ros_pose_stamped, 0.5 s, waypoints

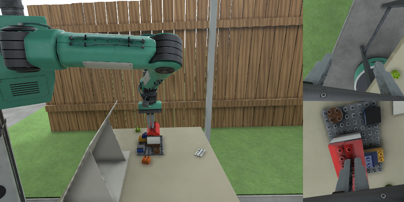R 545 -126 113, 1 0 -100, -85 52 -1, 5. L 743 224 212, -1 0 -100, -28 -96 0, 73. Base. Camera 95 -943 521, 47 84 -29, 87 -50 -4
right_pose: {position: {x: 0.5451, y: -0.1261, z: 0.1129}, orientation: {x: -0.490, y: 0.872, z: -0.004, w: 0.006}}
right_gripper: {position: 0.0051}
left_pose: {position: {x: 0.7433, y: 0.2238, z: 0.2116}, orientation: {x: 0.990, y: -0.142, z: -0.003, w: 0.002}}
left_gripper: {position: 0.0727}
base: {forward: 0.0000, left: 0.0000, turn_left: 0.000}

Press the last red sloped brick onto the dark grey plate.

right_pose: {position: {x: 0.5418, y: -0.1239, z: 0.1116}, orientation: {x: -0.490, y: 0.872, z: -0.002, w: 0.005}}
right_gripper: {position: 0.0000}
left_pose: {position: {x: 0.7431, y: 0.2233, z: 0.2119}, orientation: {x: 0.990, y: -0.142, z: -0.002, w: 0.001}}
